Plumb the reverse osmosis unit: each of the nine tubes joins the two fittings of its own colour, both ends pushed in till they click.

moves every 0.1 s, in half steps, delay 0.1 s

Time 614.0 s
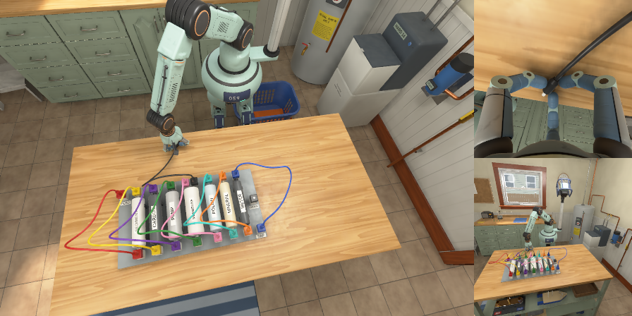C564 R436735380502599514401500515021t500482632i516509633m484510632e466604413

Rt500499500i499500500m500499500
Rt500505497i493496495m506496496
Rt500511493i486492490m511493491
Rt500514492i484490488m515491488
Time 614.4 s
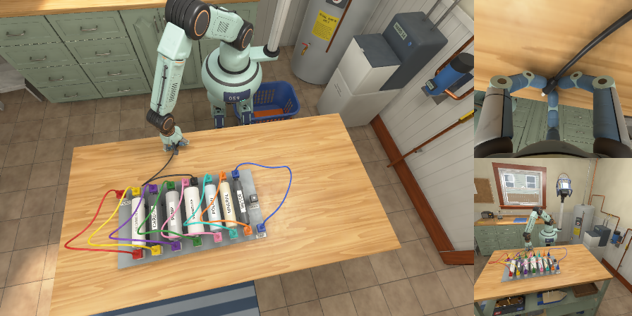C564 R436736380502599514401500515018t500481632i514509632m486508632e466604413

Rt500513492i489491492m510491491
Rt500515491i494491495m507490494
Rm506490494
R500502500i494490495
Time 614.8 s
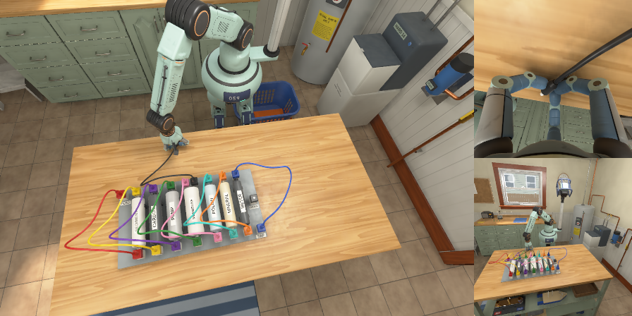C564 R436736380502599514401500515009t500483632i507507628m493508629e466604413

hold
Rt500514491m505488493
R500502500
Rt500514490i495489494
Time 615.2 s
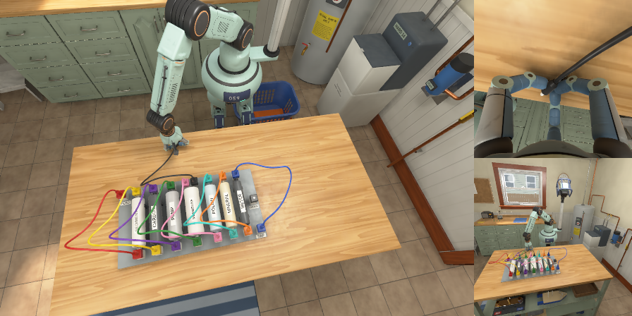C564 R436736380502599514401500515008t500483632i507507629m494508629e465604413

hold
R500502500
R500498500i496489495m504488493
R500492500
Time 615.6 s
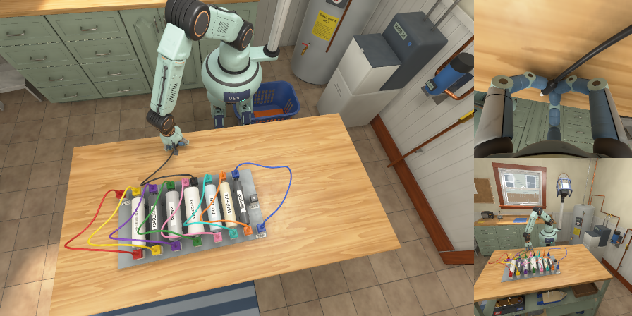C564 R436736380502599514401500515008t500483632i507507629m494508629e466604413

R500484500t500515489i497489495m503487493
R500478500
R500472500
R500464500i498489496m502487494
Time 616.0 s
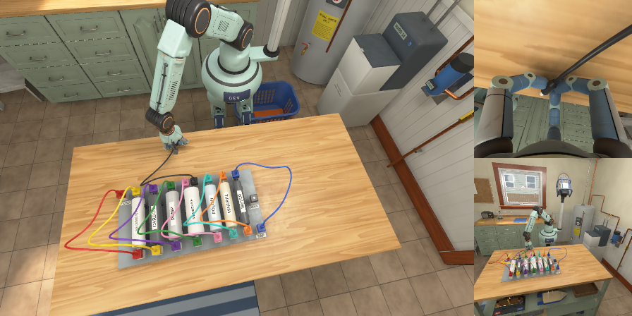C564 R436733380502599514401500515008t500483632i507507629m494507629e466602414

R500470500
hold
hold
Rt500516488i499489497m501486494
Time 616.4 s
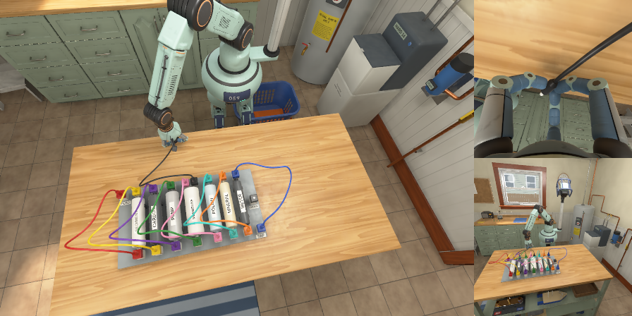C564 R436727380502599514401500515008t500482632i507506629m494507630e468599417

hold
R500494500497500500500
R502470501486506502500
R502444504474514505500
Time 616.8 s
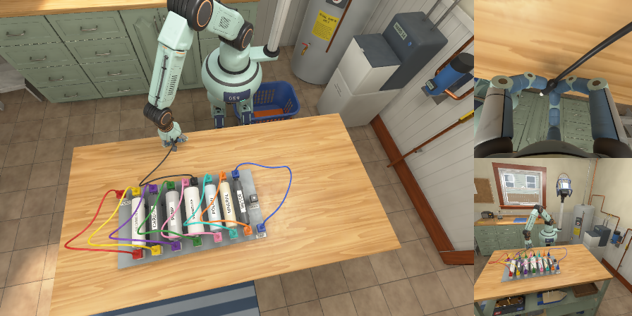C564 R436727380502599513401500515008t500482632i507506629m493507630e468599417

R502418504463520513500
R506402502457520518500
R510392500455520521500
R512390497454520526500
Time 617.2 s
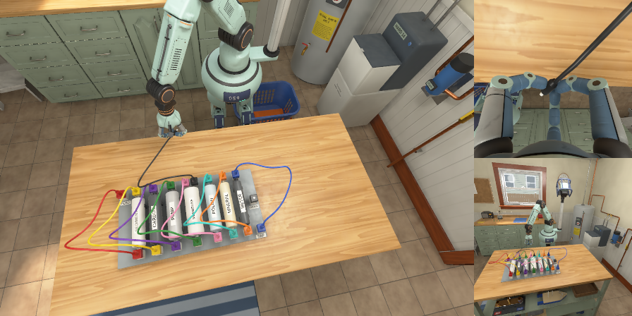C564 R436708379492598483404497529008t500482632i507506629m493507630e480579437

R515386494453518530500
R520388493455516531500t500516487i500488497m500486495
R525386486453514530500
R531392478453510527500
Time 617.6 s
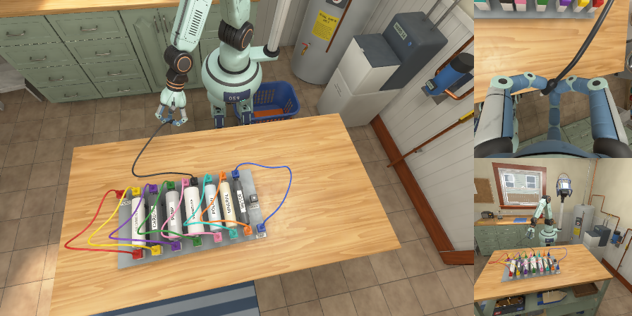C564 R439686377471585457410491542008t500482632i507506629m493507630e493570454

R545402466453504523500
R559414454456500519500
R570428442461496516500
R578442435465496514500
